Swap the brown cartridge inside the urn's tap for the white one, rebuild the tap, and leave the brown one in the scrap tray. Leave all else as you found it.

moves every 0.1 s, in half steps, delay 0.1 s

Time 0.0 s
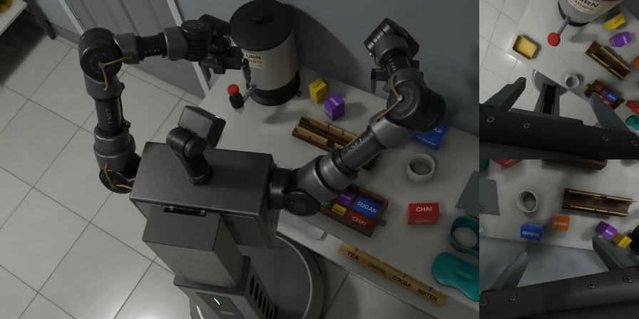C561 R553871488500600500402500520110e552791425 L434846496500600500598500480110e370767469

hold
R500504500 L500504500
R500514500e500514500 L500514500e500514500
R500530500e500530500 L500530500e500530500
R500544500e500544500 L500544500e500544500
R500554500e503550501 L500554500e500548504
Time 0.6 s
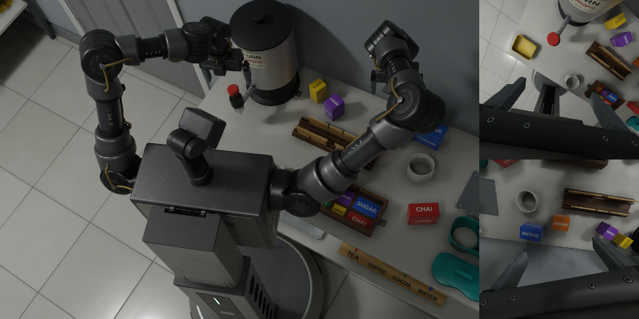C561 R553874488500600500402500521110e552794425 L434849496500600500598500480110e370770469

R500554500e503550501 L500554500e500548504
R500548500e502548499 L500548500e499546503
R498544501e500544500 L498544501e500544500
R497544499e500544500 L497544499e500544500
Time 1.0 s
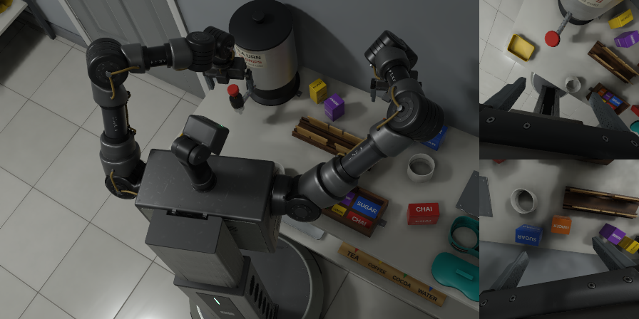C561 R553885488500600500402500521110e552803425 L434860496500600500598500480110e370779470

R499542498e500544500 L499544498e499544498
R500544500e500546500 L500544500e500546500
R500544500e500546500 L500544500e500546500
R500546500e500546500 L500546500e500546500
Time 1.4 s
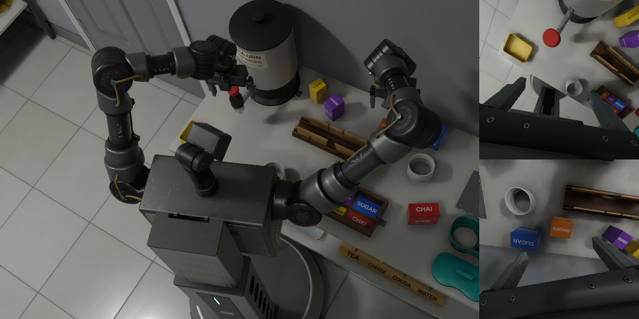C561 R553892488500600500402500520110e552812425 L434867496500600500598500480110e370788470

R500544500e500544500 L500546500e500546500
R500538500e497542499 L500540500e500544496
R500526500e495534498 L500526500e498538492
hold
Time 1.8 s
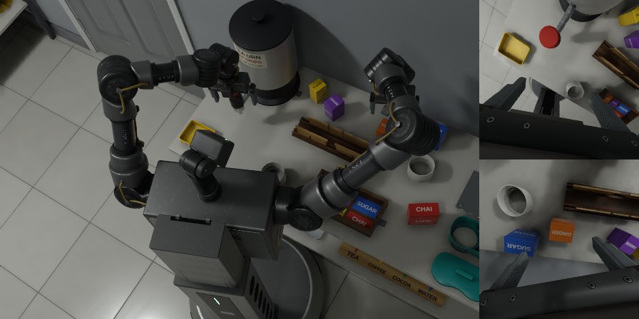C561 R553901488500600500402500520110e552821425 L434877496500600500598500480110e370797469

hold
hold
hold
L500502500
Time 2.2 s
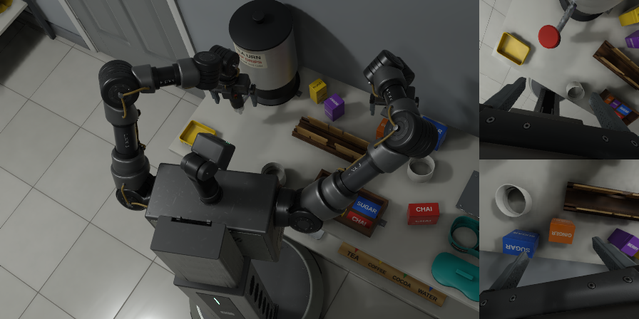C561 R553903488500600500402500520110e552823425 L434879496500600500598500480110e370799469

R500502500500500500460
R507496492498494501460
R521486484496486500460
R542486471491476500460
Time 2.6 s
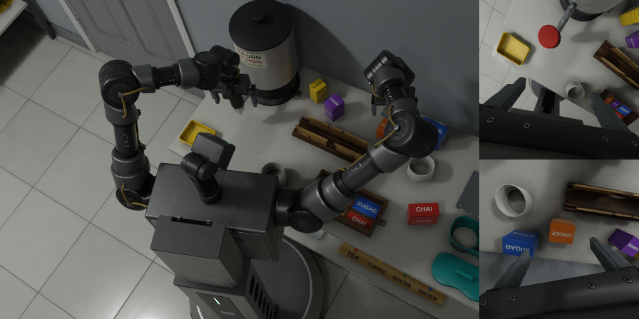C561 R553903487500600500402500519095e552823425 L434879496500600500598500480110e370799469

R559498461487468501464
R572510455485464501500
R576516455487462500500
R578518459486462498500
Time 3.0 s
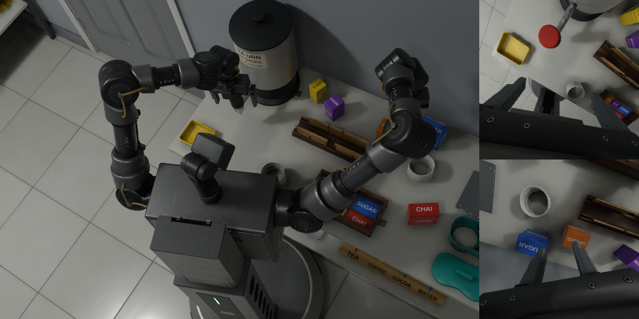C561 R564903480500600492400500500044e550822425 L434879496500600500598500480110e370799469

R578520459486462498500
R578522463487462495500
R579526465487462495500
R580526469486462493500
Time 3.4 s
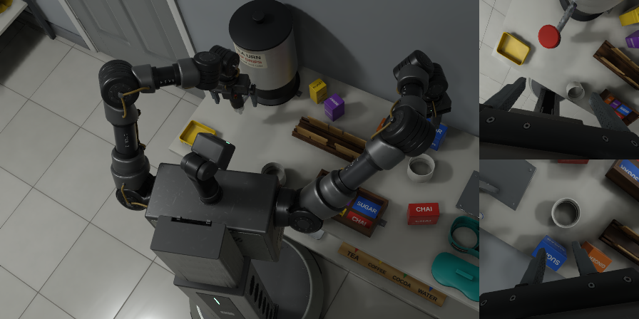C561 R579906472504599484403499474044e550823428 L434879496500600500598500480110e370799469

R581526471488462493500
R582526472488462493500
R582528472488462493500
R584528476489462490500
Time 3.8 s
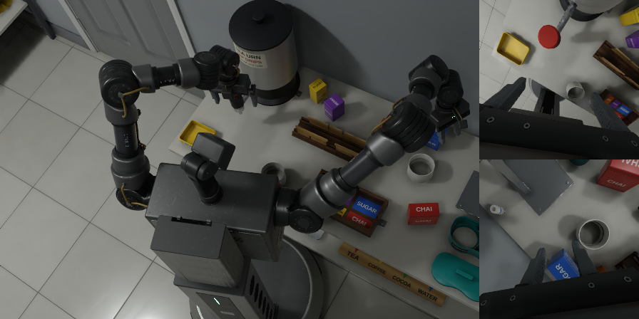C561 R595912466513597477413499450044e551826432 L434879496500600500598500480110e370799469

R583530479490462489500e521530503
R582530481490462489500e526534499
R583530483490462489500
R584532485492462488500
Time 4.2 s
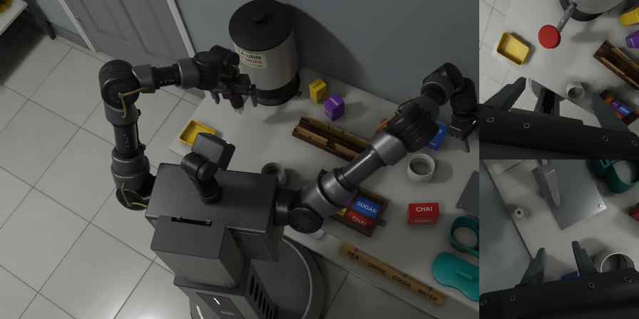C561 R612918462525594475429500429044e555832434 L434879496500600500598500480110e370800469

R584532487492462488500
R583534490494462487500
R583534494494462487500
R581538497496462486500
